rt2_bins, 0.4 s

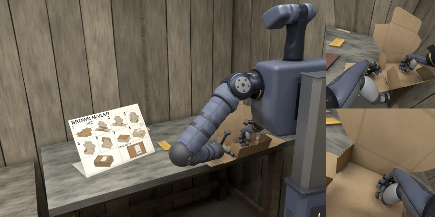R 452 -43 818, 0 16 -99, 99 11 2, 7, tips 15 35 124, 21 59 126, 4 56 124, -12 58 121, -28 61 109. L 334 115 853, 22 -79 -57, -97 -24 -4, 65, tips 15 -7 124, 21 -86 125, 4 -87 125, -13 -87 122, -27 -89 109. Base. Camera -893 744 1522, 93 -22 -30, -24 -97 -4

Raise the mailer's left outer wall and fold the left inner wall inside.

0 128 128 128 128 128 128 217 128 128 128 128 128 128 128 130 128 127 129 128 128 128 128 119 137 132 166 84 119 69 128 128 128 128 128 128 128 128 128 128 128 128 128 128 128 128 128 128
